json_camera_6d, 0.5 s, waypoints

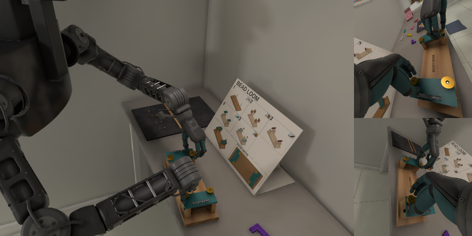R 28 253 1001, -1 83 55, 23 -54 81, 36, tips 15 21 124, 24 72 125, 6 72 125, -10 40 66. L 59 134 1178, -1 82 57, -73 -40 56, 35, tips 15 -22 124, 24 -72 125, 7 -72 125, -10 -40 66. Base. Camera 866, 0 -83 -56
{"right": {"position": [0.028, 0.253, 1.001], "rotation": [-0.973, -0.134, 0.186, 0.229, -0.537, 0.812], "gripper": 0.036, "thumb": [0.015, 0.021, 0.124], "index": [0.024, 0.072, 0.125], "middle": [0.006, 0.072, 0.125], "ring": [-0.010, 0.040, 0.066]}, "left": {"position": [0.059, 0.134, 1.178], "rotation": [-0.686, 0.408, -0.602, -0.727, -0.400, 0.558], "gripper": 0.035, "thumb": [0.015, -0.022, 0.124], "index": [0.024, -0.072, 0.125], "middle": [0.007, -0.072, 0.125], "ring": [-0.010, -0.040, 0.066]}, "base": [0.000, 0.000, 0.000]}

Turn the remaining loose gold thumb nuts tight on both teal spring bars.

{"right": {"position": [0.030, 0.252, 1.000], "rotation": [-0.745, 0.368, -0.556, -0.667, -0.416, 0.619], "gripper": 0.036, "thumb": [0.014, 0.021, 0.124], "index": [0.024, 0.073, 0.125], "middle": [0.007, 0.072, 0.125], "ring": [-0.010, 0.040, 0.066]}, "left": {"position": [0.061, 0.133, 1.178], "rotation": [0.207, 0.557, -0.804, -0.978, 0.107, -0.178], "gripper": 0.036, "thumb": [0.015, -0.021, 0.125], "index": [0.024, -0.072, 0.125], "middle": [0.007, -0.073, 0.125], "ring": [-0.010, -0.041, 0.065]}, "base": [-0.001, 0.000, 0.000]}
